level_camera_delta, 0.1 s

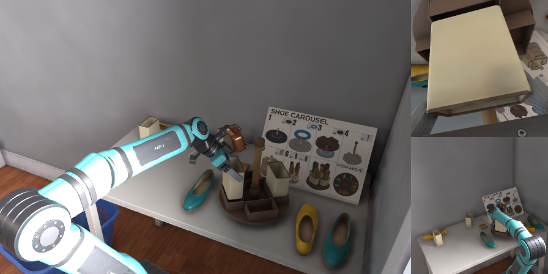R 106 741 966, 66 74 11, -17 0 99, 98. Camera 925, 0 53 85, 100 0 0

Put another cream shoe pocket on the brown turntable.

R500502501500500500488
